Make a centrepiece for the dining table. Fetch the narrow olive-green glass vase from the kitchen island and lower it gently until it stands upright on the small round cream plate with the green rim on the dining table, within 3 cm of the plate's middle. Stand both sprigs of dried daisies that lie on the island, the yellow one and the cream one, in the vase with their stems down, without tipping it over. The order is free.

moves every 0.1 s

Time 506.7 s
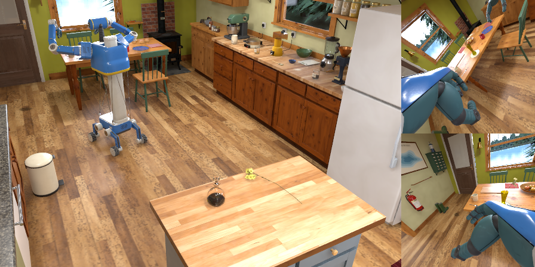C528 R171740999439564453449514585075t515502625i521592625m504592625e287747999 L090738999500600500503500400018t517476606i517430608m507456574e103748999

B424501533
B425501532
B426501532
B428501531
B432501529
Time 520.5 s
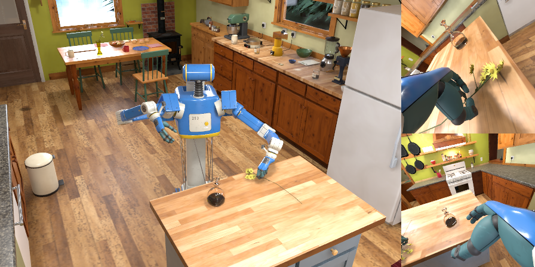C528 R456740696577564500488514402075t515502625i521592625m504592625e369747772 L589811693501600500563500578007t517469606i518437608m507456574e608783789

hold
hold
Lt500495500i500505500
hold
L500499501500500501500i500505500
Li500505500
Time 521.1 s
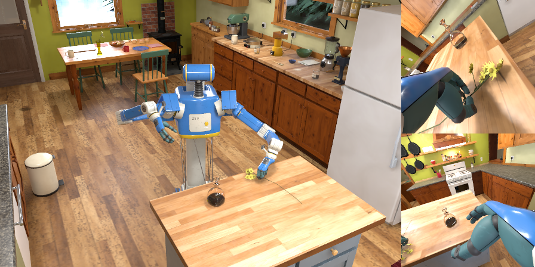C528 R456740696577564500488514402075t515502625i521592625m504592625e369747772 L588812693500600500563500578001t517464606i518442608m507456574e607783789

Li500505500
Lt500499500i500505500
Lt500502500i500501500
Lt501499499i501503498m500500499
Lt501497499i501504498m500500497
hold
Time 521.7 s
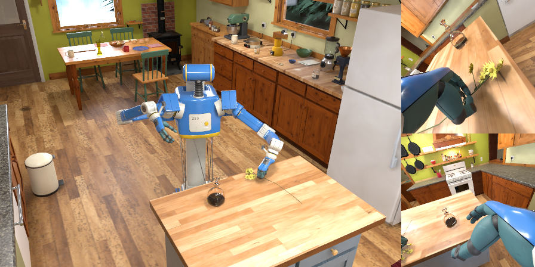C528 R456740696577564500488514402075t515502625i521592625m504592625e369747772 L588812693500600500563500578000t518464606i519447607m507456574e607784789

Lt500497499m500500497
Li500503499m500500497
Lt500497499m500500497
Lm500500497
Lm500500497
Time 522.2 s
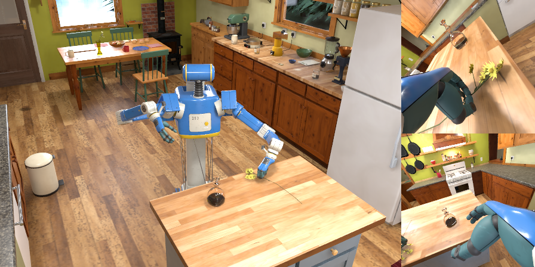C528 R456740696577564500488514402075t515502625i521592625m504592625e369747772 L588812693500600500563500578000t518463606i519448608m507456568e607783789

L501497502m500500497
L501495502
L500492501t500498499
L499489501
L500486501m500500501
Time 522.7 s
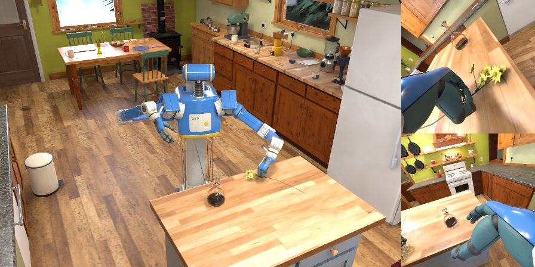C528 R456740696577564500488514402075t515502625i521592625m504592625e369747772 L588810693500600500563500578000t518462606i519449608m507456565e608783789

L500482501
L500478501m500500502
L500474501i500502499
L500472501
L500470501
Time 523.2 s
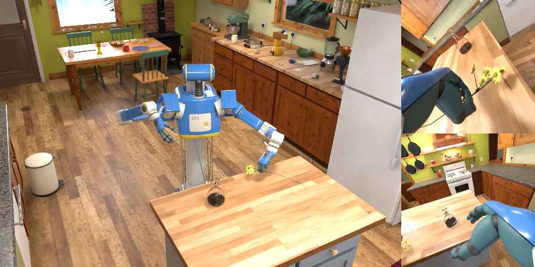C528 R456740696577564500488514402075t515502625i521592625m504592625e369747772 L589799693500600500563500578000t518462606i519448608m507456567e608778787

L500476501
L500487501
L500496501
hold
hold
L497490501500498504500
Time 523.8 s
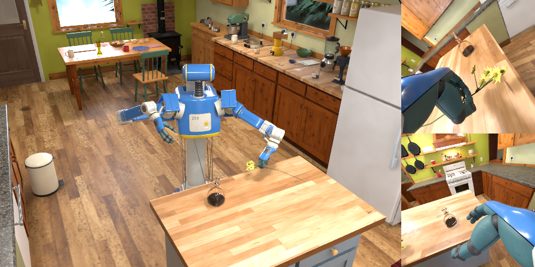C528 R456740696577564500488514402075t515502625i521592625m504592625e369747772 L589793693500600500563500578000t518462606i519448608m507456567e609775786

L495482501500495508500
L493475501501493511500
L493476501501492512500
L493475500501492513500e501495499
L492476500501492513500
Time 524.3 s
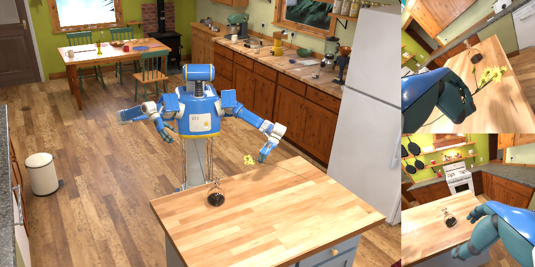C528 R456740696577564500488514402075t515502625i521592625m504592625e369747772 L585783693482598500553510585000t518462606i519448608m507456567e609774786

L492474501501492513500
L490474501501491513500
L487472501501491514500
L485471500501490515500
L483470500501490516500
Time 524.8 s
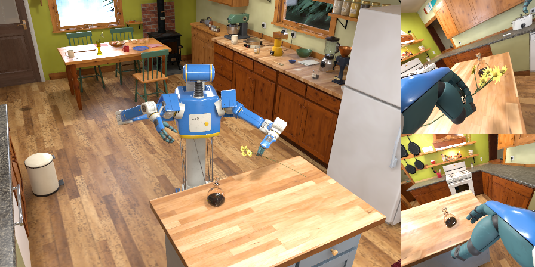C528 R456740696577564500488514402075t515502625i521592625m504592625e369747772 L578770692459591497535519592000t518462606i519448608m507456567e609773785

L483470501501490516500
L482470501501489517500
L483469501501489517500
L482470501501489517500
L482470501501490516500
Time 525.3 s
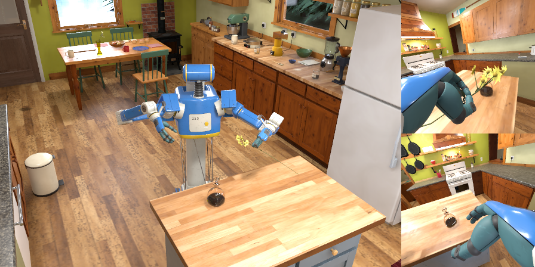C528 R456740696577564500488514402075t515502625i521592625m504592625e369747772 L569754692436576489511524596000t518462606i519448608m507456567e608775786

L482471501501490516500t500499500i501502498
L482470501501490516500
L482471501501489516500
L482471501501489517500
L482472501501489517500
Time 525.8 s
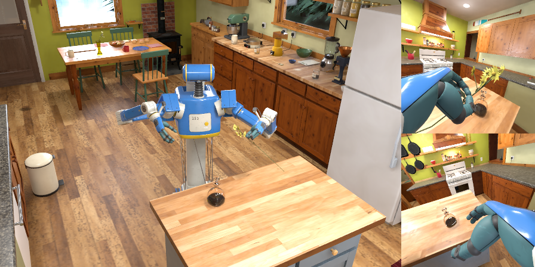C528 R456740696577564500488514402075t515502625i521592625m504592625e369747772 L559740691421557477487522597000t518463606i520449607m507456567e607776785

L482473501501490517500
L481475501501490516500
L482478501501490516500
L482482502502489517500
L482485502502489517500
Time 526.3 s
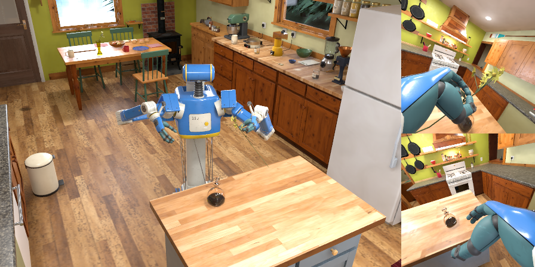C528 R456740696577564500488514402075t515502625i521592625m504592625e369747772 L549728690414533462465513593000t518463607i520449607m507456567e604778782

L483487502501489516500
L482487501501490516500
L482487501501490517500
L481487501501490517500
L482488502501489516500
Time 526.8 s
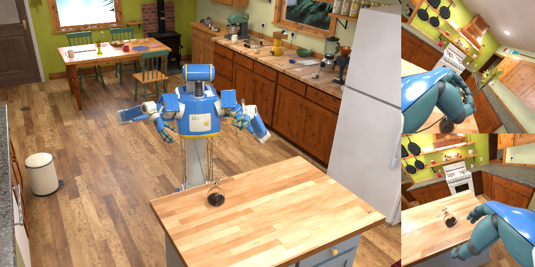C528 R456740696577564500488514402075t515502625i521592625m504592625e369747772 L540721689416509447447498585000t518463607i520449607m507456567e596783777

L482488502501489516500
L482487502501489516500
L481487501501490517500
L482487501501490516500
L483488502501490515500e471499485
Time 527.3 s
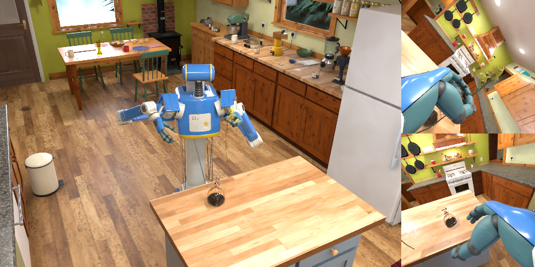C528 R456740696577564500488514402075t515502625i521592625m504592625e369747772 L531714689427488433435480574000t518463607i520449607m507456567e582786769

L486490502501492512500
L490492502501494510500
L495496501
L499497501500498502500
hold
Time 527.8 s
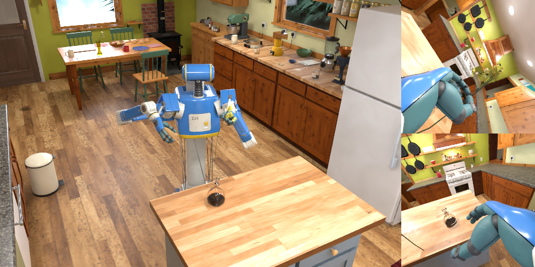C528 R456740696577564500488514402075t515502625i521592625m504592625e369747772 L527711689436480426432470567000t518463607i520449607m507456567e574786765

L502499502500500500500
L502499502
hold
B499499499
B496496495
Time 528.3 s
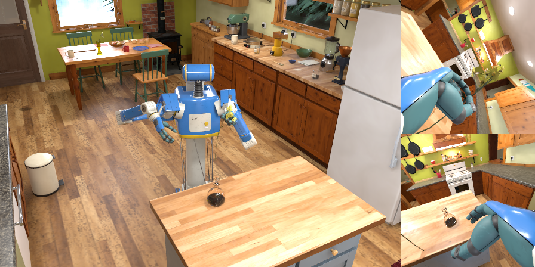C528 R456740696577564500488514402075t515502625i521592625m504592625e369747773 L527711689436480426432470567000t518463607i520449607m507456567e574786765

B490491489
Lt501498499i500501500 B484486483
B479481477
B474477471
B469472465
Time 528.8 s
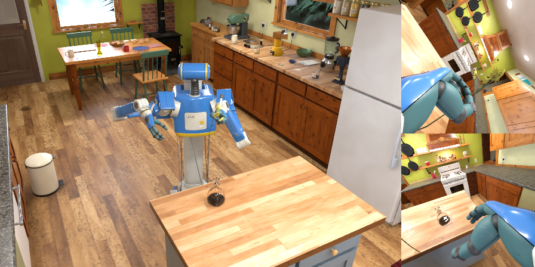C528 R438740706576564495481514403075t515502625i521592625m504592625e356747788 L509711694431479430437470571000t518463606i520448608m507456567e560786766

B464469460
B460465455
B456462451
B452459447
B450457445
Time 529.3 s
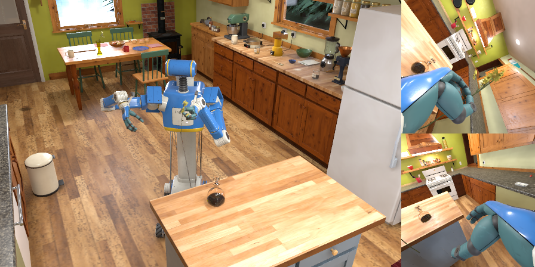C528 R395740734575564482466514407075t515502625i521592625m504592625e328747828 L463711711421480442449470581000t518463606i520448608m507456567e526786774

B446454441
B444453439
B442452437
B441451435
B441451434
